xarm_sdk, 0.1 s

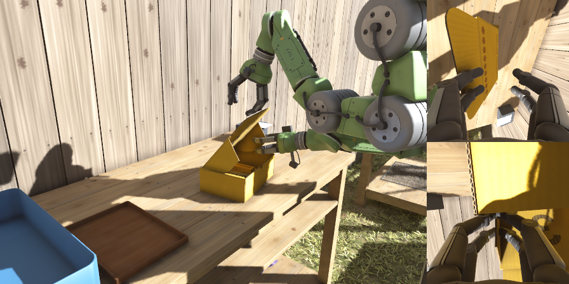R 482 -102 109, 96 -2 -26, 3 100 6, 0, tips 19 -9 145, 18 4 145, -18 6 146, -18 -7 146. L 494 -3 265, 39 2 -92, 92 2 39, 50, tips 18 33 147, 18 -33 147, -18 -33 147, -18 33 146. Base. Camera 30 887 480, 51 -80 -32, -84 -54 0
right.set_servo_cartesian([482.3, -102.4, 108.9, 167.6, 74.4, 166.2])
right.set_gripper_position(0)
right.move_thumb(18.8, -8.9, 145.5)
right.move_index(18.4, 3.7, 145.0)
right.move_middle(-18.4, 6.3, 145.8)
right.move_ring(-18.4, -6.6, 145.7)
left.set_servo_cartesian([493.7, -2.7, 265.0, 157.2, -0.4, 91.4])
left.set_gripper_position(340)
left.move_thumb(18.2, 33.3, 146.8)
left.move_index(18.4, -33.1, 146.6)
left.move_middle(-18.4, -33.1, 146.7)
left.move_ring(-18.4, 33.4, 146.4)
base.move(0.0, 0.0, 0.0)

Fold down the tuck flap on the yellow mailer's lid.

right.set_servo_cartesian([483.0, -102.4, 108.1, 167.0, 74.5, 165.6])
right.move_thumb(19.0, 12.0, 133.6)
right.move_index(17.4, -21.4, 130.0)
right.move_middle(-19.4, -18.2, 131.5)
right.move_ring(-19.4, 18.9, 131.0)
left.set_servo_cartesian([483.7, -10.5, 254.2, 158.2, 0.3, 91.5])
left.set_gripper_position(341)
left.move_thumb(18.2, 34.0, 146.6)
left.move_index(18.4, -32.8, 146.8)
left.move_middle(-18.4, -33.2, 146.7)
left.move_ring(-18.4, 33.7, 146.5)
base.move(0.2, 0.0, 0.0)
